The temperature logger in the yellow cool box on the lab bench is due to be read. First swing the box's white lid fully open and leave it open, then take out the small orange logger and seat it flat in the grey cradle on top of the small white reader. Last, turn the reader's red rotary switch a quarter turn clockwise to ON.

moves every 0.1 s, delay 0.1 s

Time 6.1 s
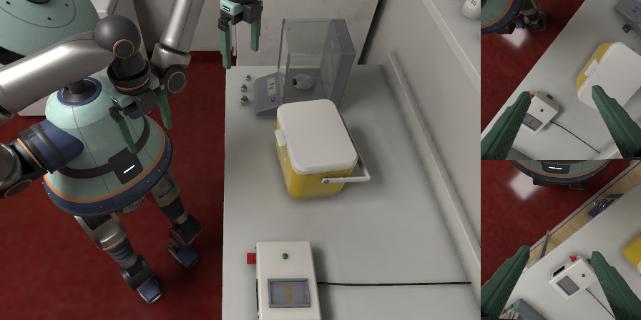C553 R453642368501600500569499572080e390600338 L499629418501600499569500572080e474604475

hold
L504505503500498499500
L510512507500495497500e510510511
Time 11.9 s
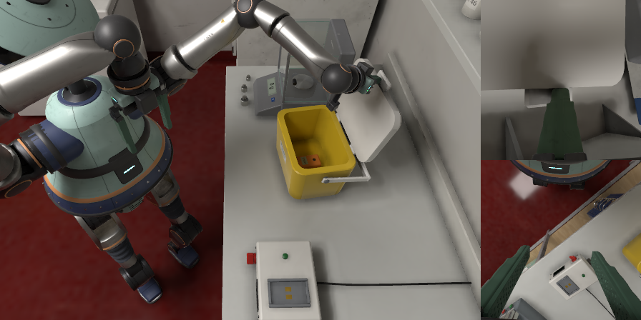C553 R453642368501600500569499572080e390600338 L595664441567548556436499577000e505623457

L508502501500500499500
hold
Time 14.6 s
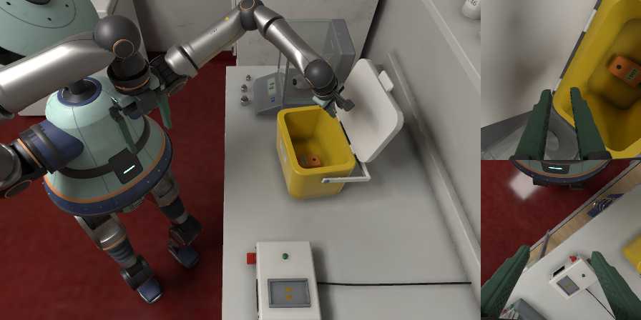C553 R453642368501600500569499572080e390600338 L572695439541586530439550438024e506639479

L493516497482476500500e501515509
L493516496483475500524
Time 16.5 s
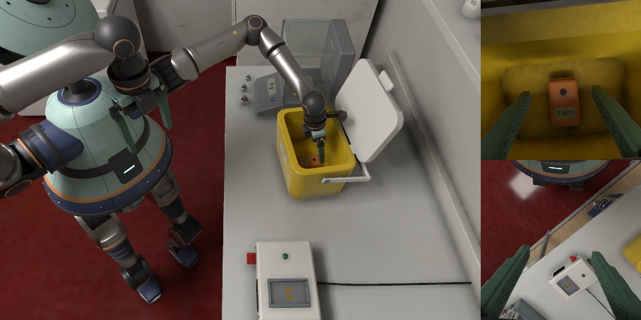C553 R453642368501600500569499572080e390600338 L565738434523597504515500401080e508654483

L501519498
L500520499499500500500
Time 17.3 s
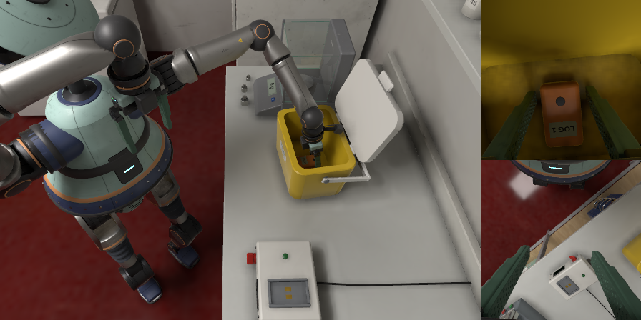C553 R453642368501600500569499572080e390600338 L566752433522598503515500401059e512652474

L500500501500500500460
L500500500500500500490
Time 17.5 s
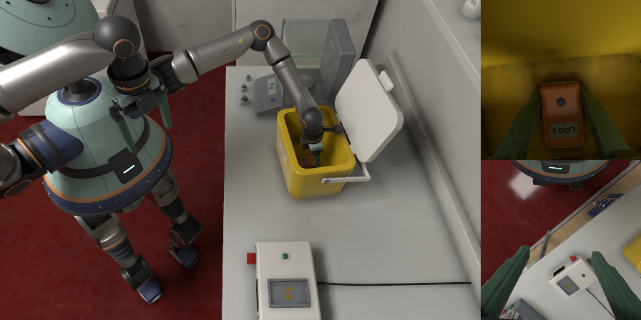C553 R453642368501600500569499572080e390600338 L566752433522598503515500401049e513652473

L500500500500500500490
R501500500 L500498500500500500490
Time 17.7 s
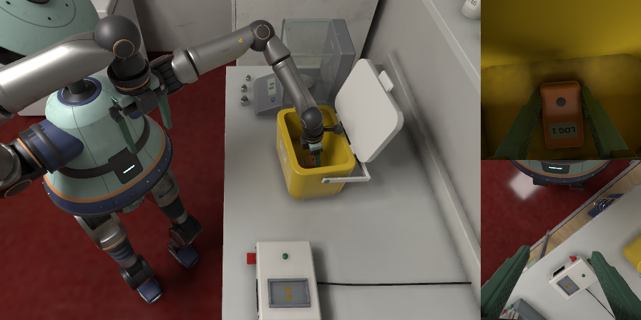C553 R453642368501600500569499572080e390600337 L566752433522597503515500401049e513652473

R505503498500504499500 L500490500
R510506496501508497500 L501480500
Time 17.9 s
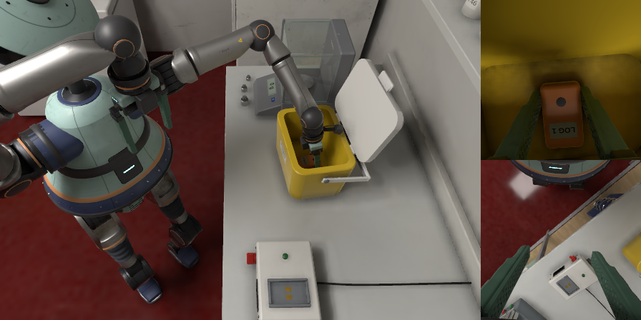C553 R453642368501600500570499571080e390600338 L566752433522597503515500401049e513652474

R516510494501513494500 L501466499
R522514491501518492500 L500454499
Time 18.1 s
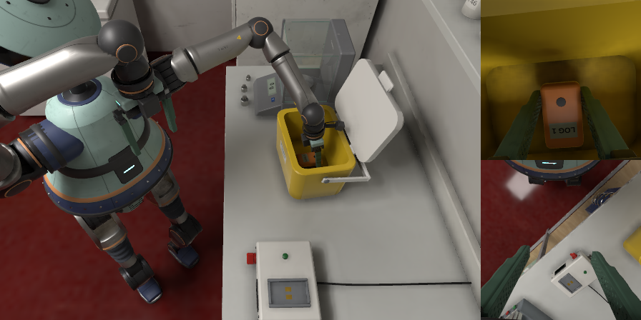C553 R456644367504600501575497566080e390600337 L566746433522597503515500401049e512651475

R528517489502523491500 L500446500
R531519488503526490500e500500502 L501444500
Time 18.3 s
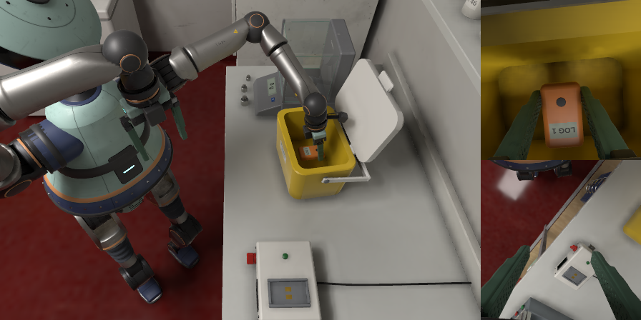C553 R461647364510599500584491554080e390600337 L566735433522597503515499401049e509649479

R533520488504527489500e500499503 L501443499
R532520488505527488500e501500502 L499444497
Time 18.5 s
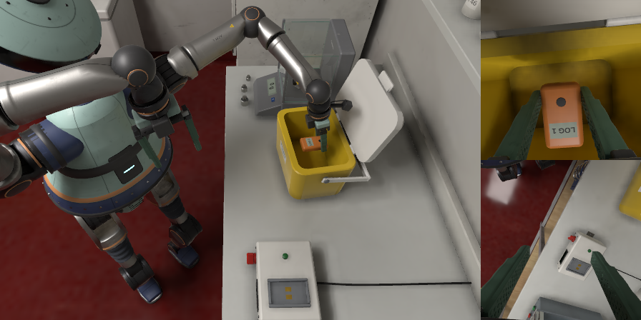C553 R468651362518598500592483536080e390600337 L566723433522597503515499401049e507647482

R532520488506526488500e502501501 L493450486501499500500
R531519488507525488500e503501501 L485461474501497500500
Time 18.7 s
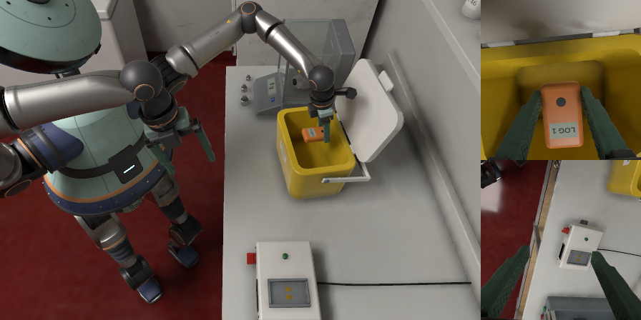C553 R475656359526596500595474515080e391600337 L565711432522597503516499401049e505644484

R531520488509526488500e505503496 L479476461500496500500
R530520490511525487500e506505493 L474489453500495501500
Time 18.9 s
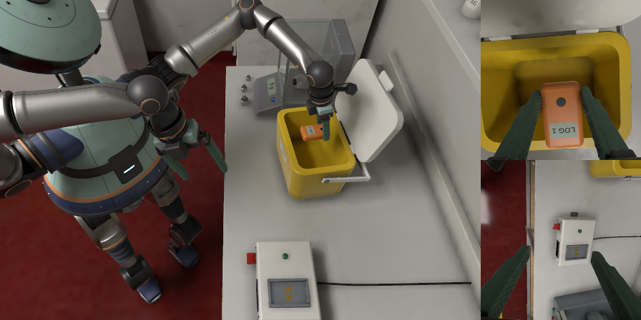C553 R482660356535594499594465495080e392601338 L561703425522597504518500402049e505639481

R529520492513523488500 L472497450500494501500
R528520494515523488500 L472498449499494500500
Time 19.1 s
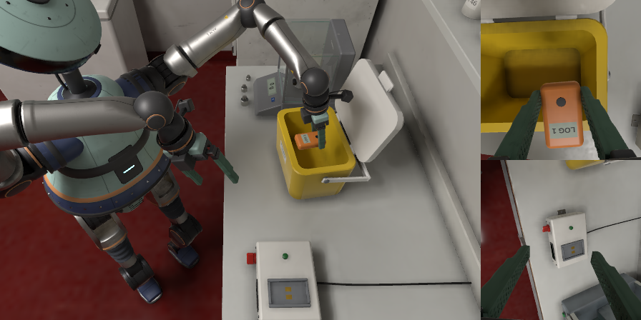C553 R489664354543590500587458475080e393602336 L556702415522597505522500403049e506633474

R525519497516522489500 L472497451499495500500
R522519500518521489500 L472497451499495500500e502488459
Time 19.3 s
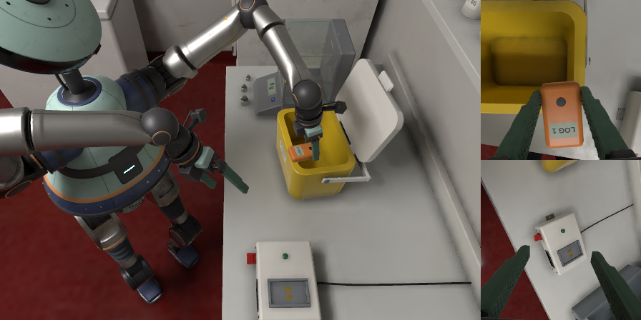C553 R495669353551586503578455456080e395603336 L549702404522597506527500404049e506628465

R520519502520519490500 L472497450500495500500e505498461
R518519504522518491500 L472497450500495501500e507505461
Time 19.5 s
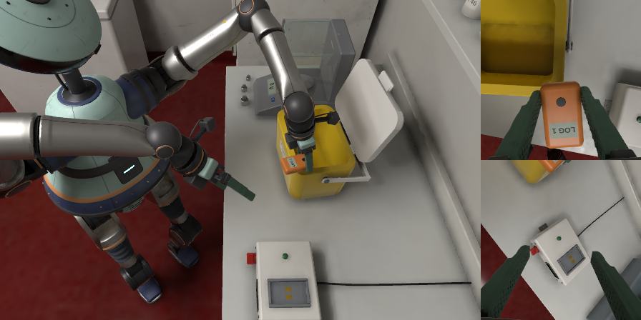C553 R499673353558581506566457438080e397604336 L543701393522597507530500405049e507625456

R515518508523516493500 L476497455499496501500e506508465
R512518512525514494500 L478498460499497500500e504507468
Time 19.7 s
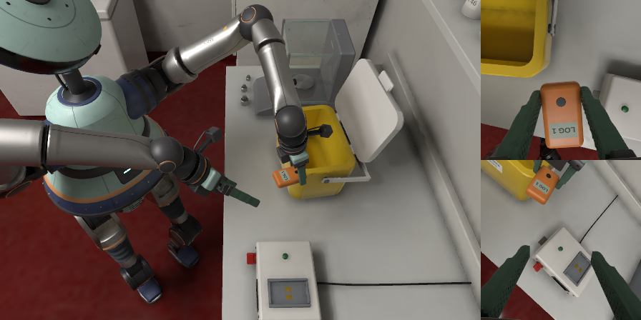C553 R503677354564576512555465424080e399605335 L537700382521598508534501406049e508626447

R509517514526512495500 L484499470e501504475
R507517515524511496500 L490499481500499500500e501504484
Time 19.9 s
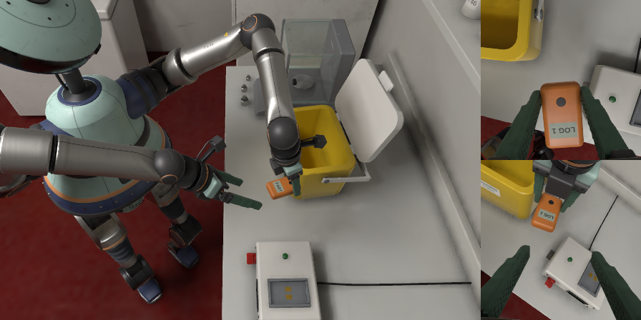C553 R505681357569570519546479414080e401607333 L533700374521597508535500406049e509627440

R511519515518508498500 L495499491e501504494
R517519514512504499500
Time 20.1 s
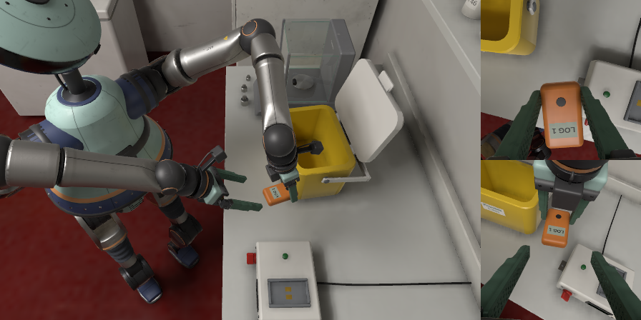C553 R507685360572565525538493408080e403610330 L531700371521598508536500407049e509628436

R518517510506502499500
R514512506
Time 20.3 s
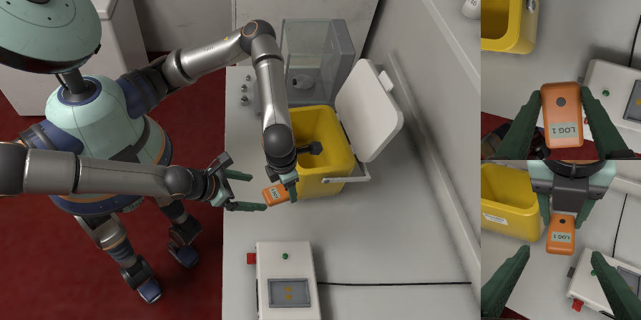C553 R511689363573562528536500407080e407614328 L531700371521598508536500407049e509629435

R507506504
hold
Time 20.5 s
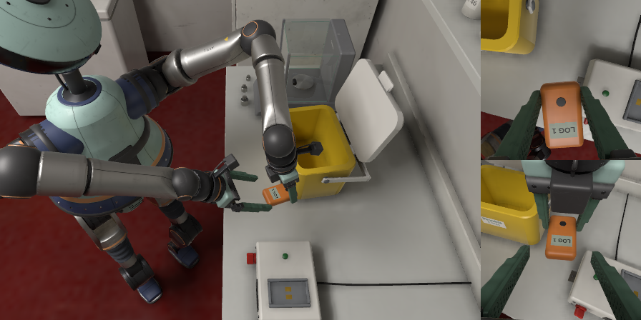C553 R514691364573562528536500407080e411617329 L531700371521598508536500407049e509629435

hold
R500500499
R501501500
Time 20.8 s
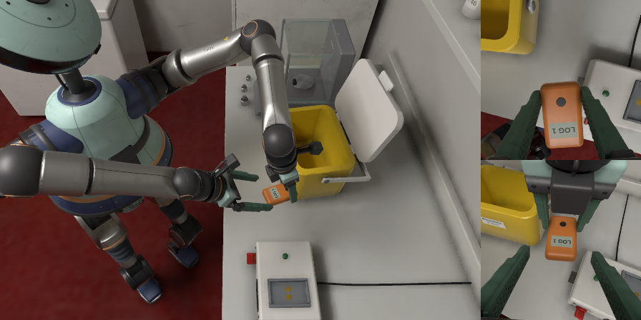C553 R514691364574562528536500407080e411617330 L531700371521598508536500407049e509629436

R507505502
R512510505500500500495
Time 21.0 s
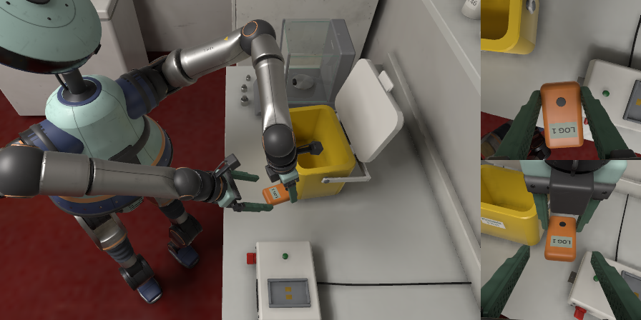C553 R514692364574562528536500407080e412617329 L531700371521598508536500407049e509629436

R515513506
R515513506500501500493
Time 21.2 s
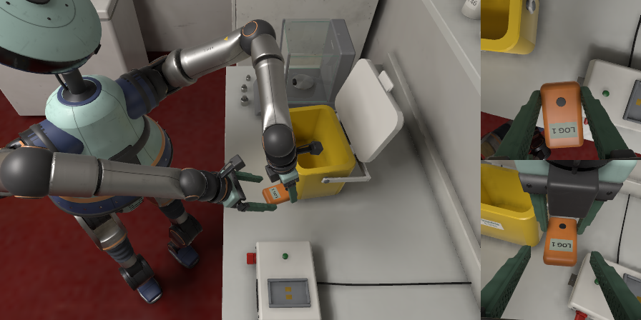C553 R517694366573562528536500407075e414619330 L531700371521598508536500407049e509629436

R513511505
R510508504500500500500
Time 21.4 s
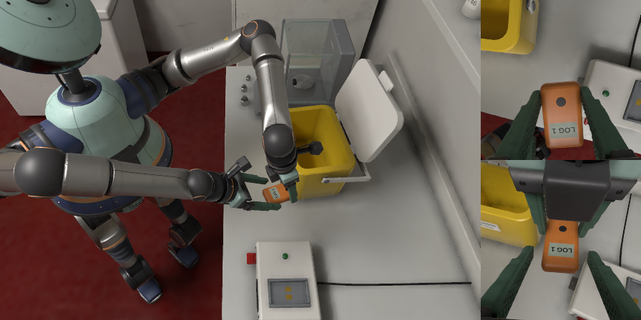C553 R521697367574562528535500406070e417622332 L531700371521598508536500407049e509629436

R506505502
hold
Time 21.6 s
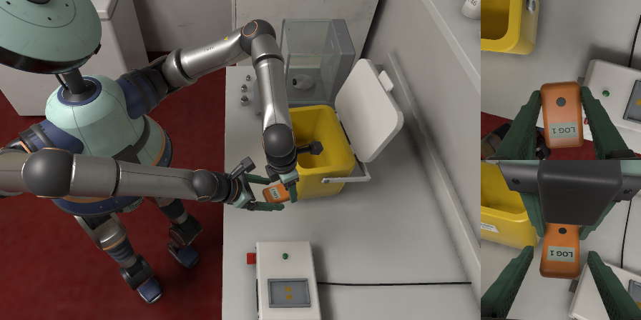C553 R523699367573562528535500406070e420624333 L531700371521598508536500407049e509629436

hold
R500499500500500500460
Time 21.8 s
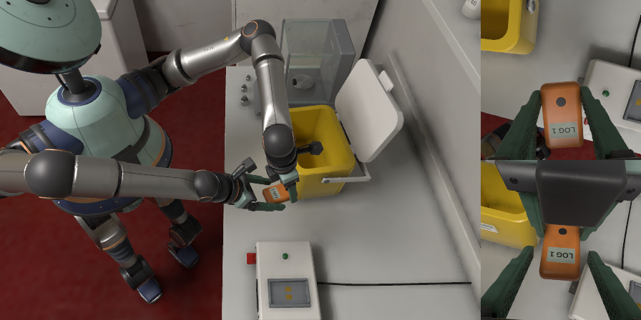C553 R523699368573562528535500406070e420625333 L531700371521598508536500407049e509629436

R500499500500500500460
R500500500500500500460
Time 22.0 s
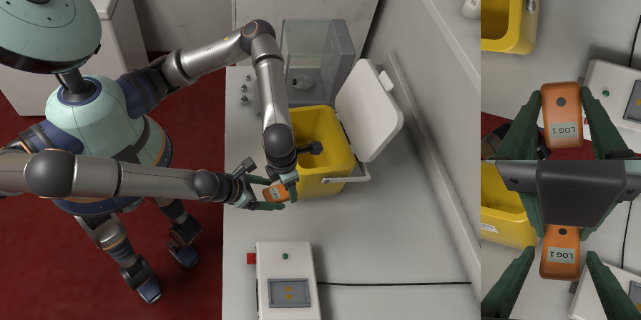C553 R523699368573562528535500406062e420625333 L531700371521598508536500407049e509629436

R500500500500500500460
R500500500500500500460
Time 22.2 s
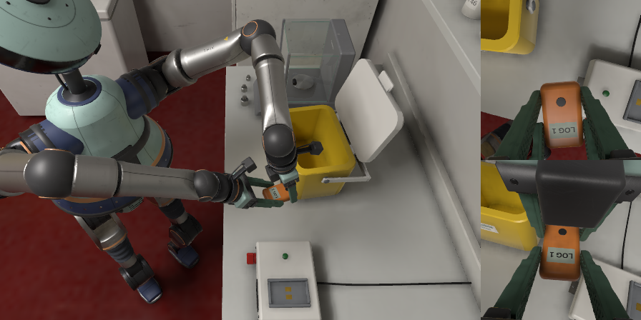C553 R523699368573562528535500406050e420625333 L531700371521598508536500407049e509629436

R500500500500500500490
R500500500500500500490
R500500500500500500490
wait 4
L500500500500500500531
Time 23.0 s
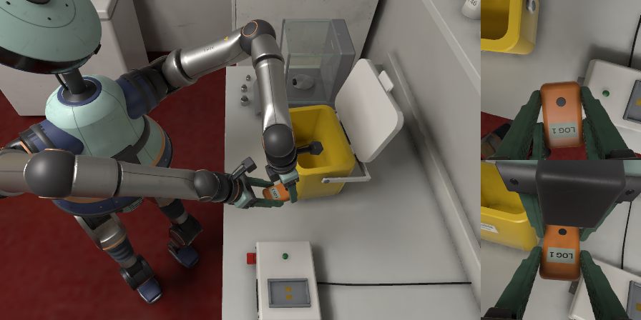C553 R523699368573562528535500406049e420625333 L531700371521598508536500407049e509629436

hold
hold
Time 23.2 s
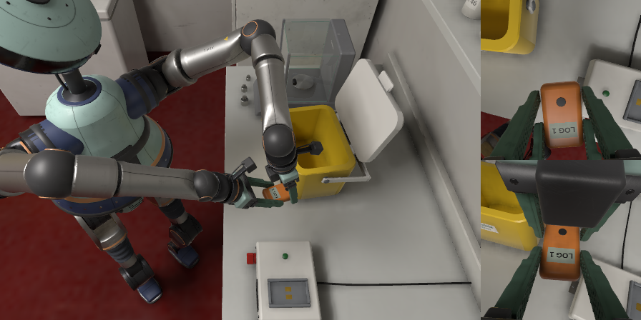C553 R523699368573562528535500406049e420625333 L531700371521598508536500407059e509629436

hold
hold
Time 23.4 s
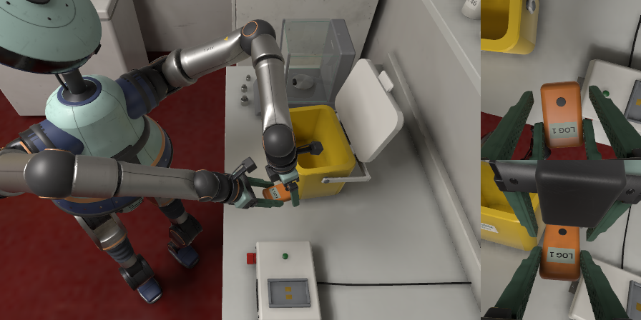C553 R523699368573562528535500406049e420625333 L531700371521598508536500407077e509629436

hold
L501495500
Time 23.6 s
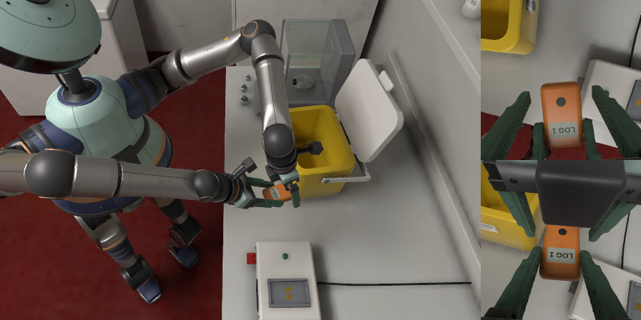C553 R523699368573562528535500406049e420625333 L531700371521598508536500407080e509629436

L503487501
R496500498 L507477505
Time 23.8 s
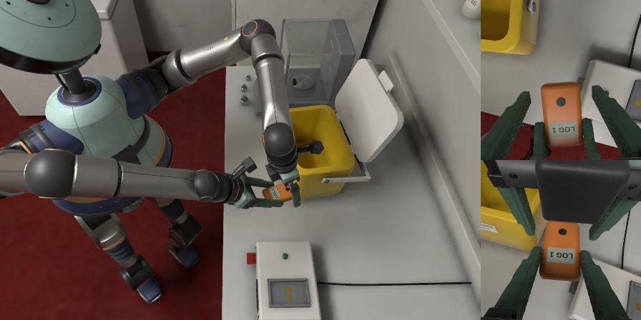C553 R523699368573562528535500406049e420625333 L531698371521598508536500407080e509628436

R488501495 L511471511
R485503487500502500500 L518470520
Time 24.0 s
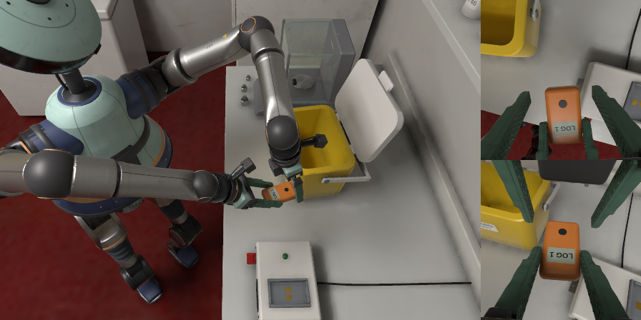C553 R522699367573562528535500406049e420625333 L533693372521598508536500407080e508627437

R488505475500504500500 L523477529e502501526
R499509464500507500500 L526482534
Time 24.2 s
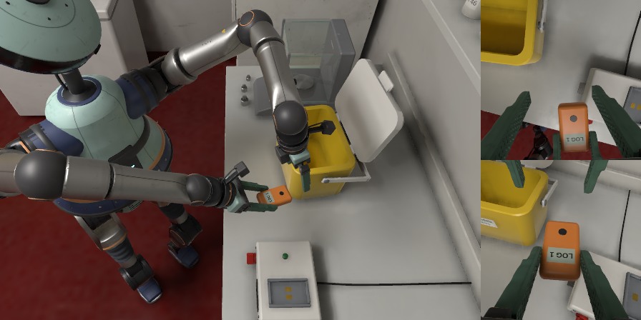C553 R518700364574562526534500406049e418623331 L537686377521598508536500407080e508625440

R512512454501510500500 L525486534
R520514448501513500500 L520489528
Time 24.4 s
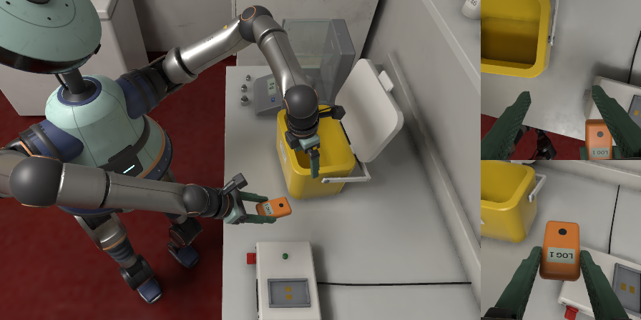C553 R519702355575562522528500404049e416623328 L543683385520598508536500407080e508626447

R522513445500513500500 L514492519
R521515448499512500500 L509495511
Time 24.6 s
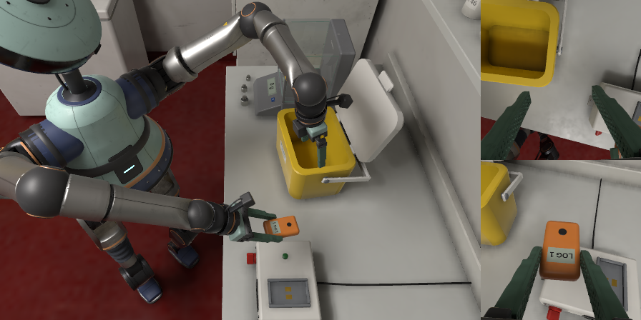C553 R524705343577562515519501402049e418627326 L547681390520598508536500407080e508626451

R521517449500512500500 L504498505
R518521456500510500500
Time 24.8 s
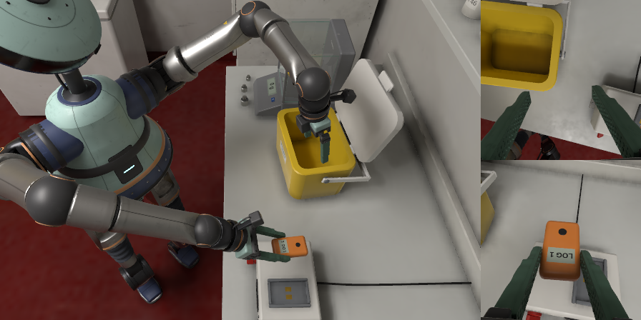C553 R528708332578562508510500401049e420632325 L548680392520598508536500407080e508627453

R514524465500506500500
R509523477499503499500
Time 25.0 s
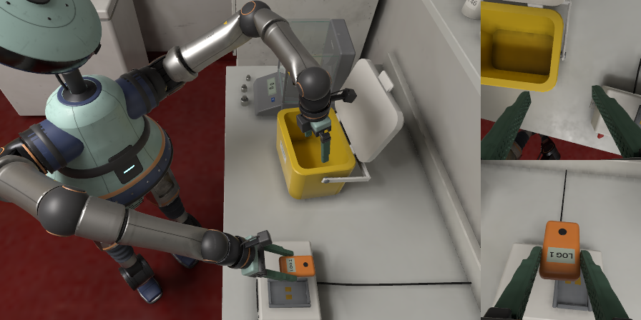C553 R532713323578562503504501400049e422639323 L548680392520598508536500407080e508627453

R506519485
R503511492
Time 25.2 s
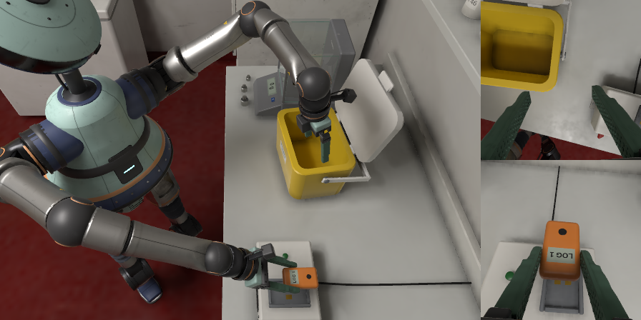C553 R534718318579562502502500400049e424645321 L548680392521598508536500407080e508627453

R501505497
hold
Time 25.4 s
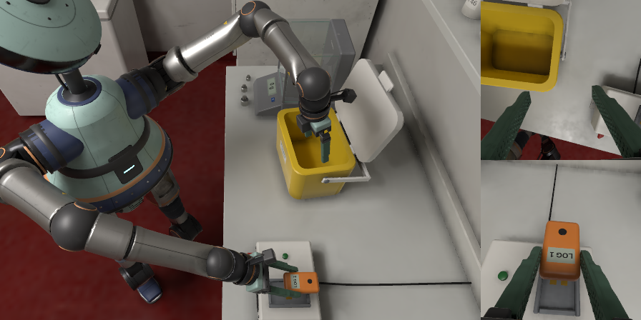C553 R534720317579561502502500400049e424649320 L548680392521598508536500407080e508627453

hold
hold
R500499500
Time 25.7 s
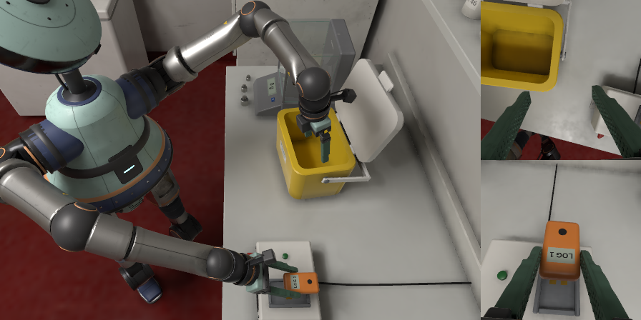C553 R534720317579561502502500400049e424649320 L548680392521598508536500407080e508627453

hold
R501498500
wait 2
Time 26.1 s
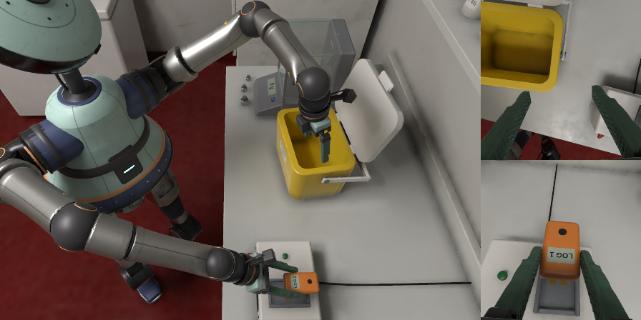C553 R534720317579561501502500400049e424649320 L548680392521598508536500407080e508627453

hold
R496507500
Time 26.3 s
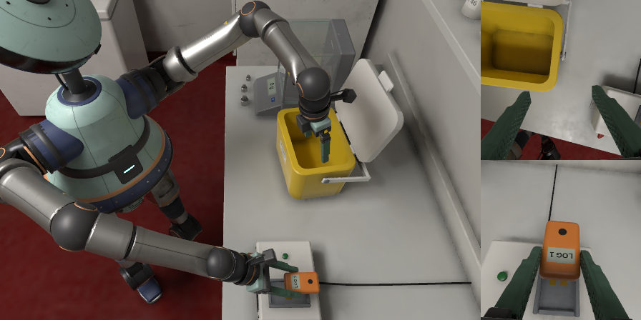C553 R535719317579561502502500400049e424649321 L548680392521598508536500407080e508627453

R492514500
R488522499
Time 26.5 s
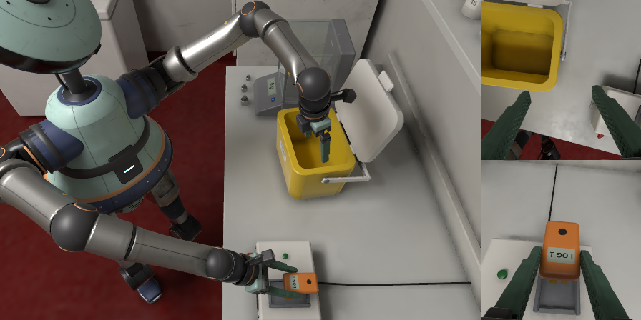C553 R533721317579561502502500400049e424649320 L548680392521598508536500407080e508627453

R487526498
R490526499
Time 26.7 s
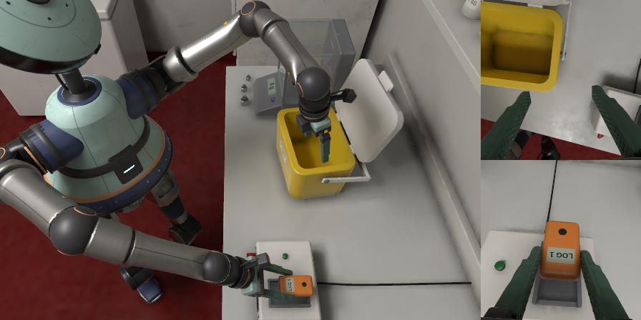C553 R531726317579561501502500400049e424650319 L548680392521598508536500407080e508627453

R495521500
R498516500
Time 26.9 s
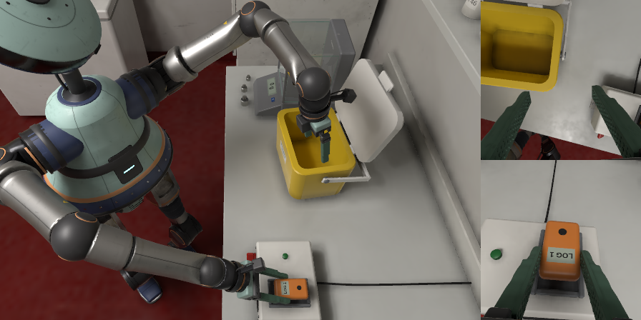C553 R529732316579561502502500400049e423653318 L548680392521598508536500407080e508627453

R499512500
R500509500
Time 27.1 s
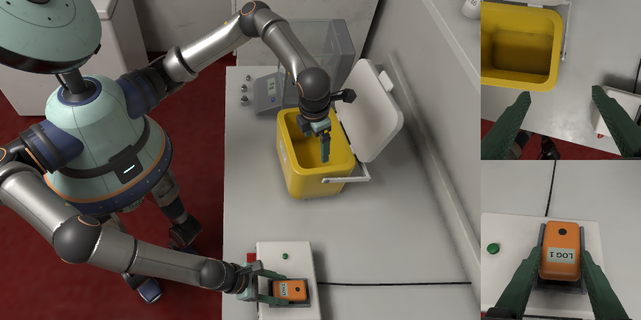C553 R529735316579561502502500400049e424656317 L548680392521598508536500407080e508627453

R500507500
R500504500
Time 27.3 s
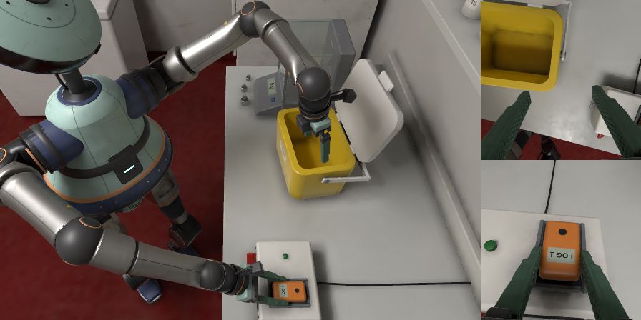C553 R529737316579561501502500400049e424658317 L548680392521598508536500407080e508627453

R500503500501500501500
hold
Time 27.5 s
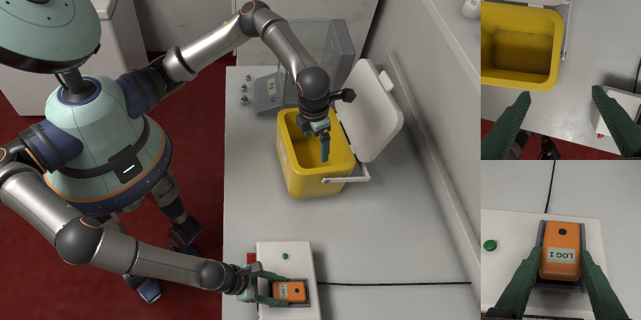C553 R529737316579561501502499400049e424658317 L548680392521598508536500407080e508627453

hold
R500502501
R500501501501500500519
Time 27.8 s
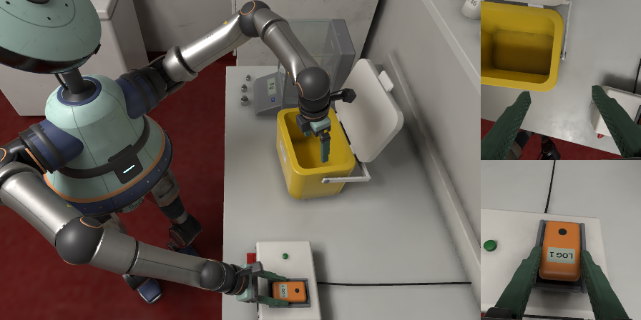C553 R529737316579561501502500400049e424658317 L548680392521598508536500407080e508627453

R500500501
hold
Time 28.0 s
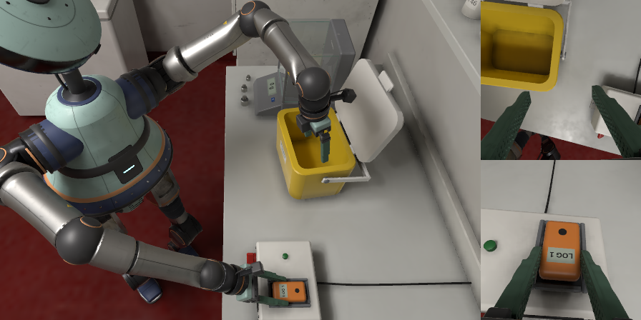C553 R529737317579561502502500400053e424658317 L548680392521598508536500407080e508627453

hold
R499499492
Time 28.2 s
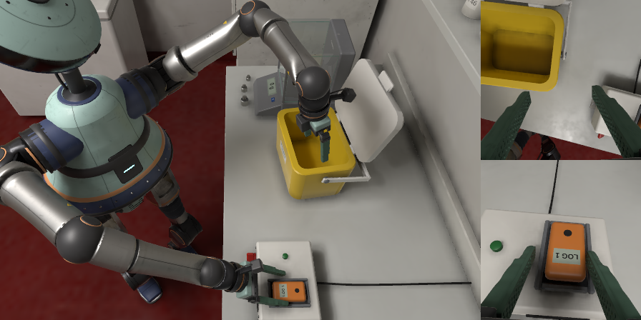C553 R529737318579561502503501400066e424658318 L548680393521598508536500407080e508627453

R496491492499501500500
R492482494
